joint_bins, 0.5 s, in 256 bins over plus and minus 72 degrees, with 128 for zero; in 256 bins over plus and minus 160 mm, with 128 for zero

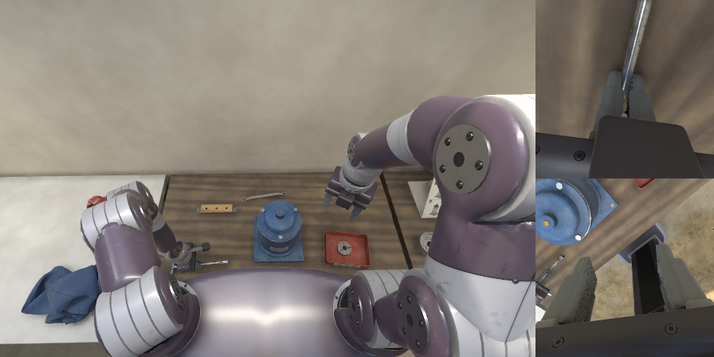R joints 0 -11 34 124 0 33 -150, 303 -188 474, 1 0 -100, -50 -86 -1, 60. L joints 29 88 34 69 -54 -12 119, 290 273 17, 1 -18 -98, 100 8 0, 9. Torso joints 974. Base. Camera 11 -1 1056, 55 -1 -84, -1 -100 0

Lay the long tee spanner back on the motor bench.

128 128 128 128 128 128 128 162 128 126 131 128 130 128 126 121 128 128 128 128
